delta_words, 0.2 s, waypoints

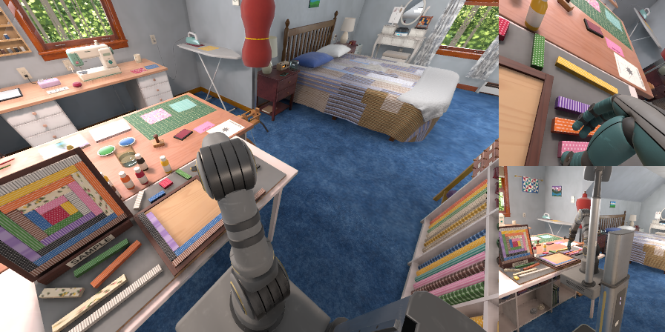R -142 594 544, 4 99 -16, -22 17 96, 28, tips 13 19 104, 20 60 106, 6 59 105. Base. Camera 670, 0 70 72, 100 0 0

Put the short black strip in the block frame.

R right 48 down 2 away 34 tipaway 3 ccw 11 tipleft 1 close 1t500500500i501500500m500500500 B500500500
